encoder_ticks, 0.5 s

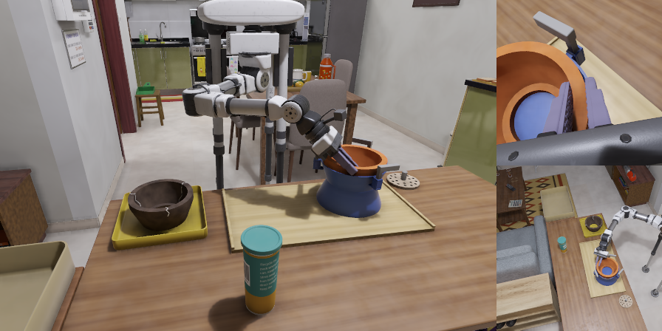R joints 46 86 -86 100 -88 46 -7, 845 175 160, 40 65 -65, 85 -52 1, 16. Torso joints 615. Camera 1551 -208 533, -89 12 -44, 14 99 0
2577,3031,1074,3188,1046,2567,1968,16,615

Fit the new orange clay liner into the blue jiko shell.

2575,3030,1074,3186,1050,2570,1966,36,615
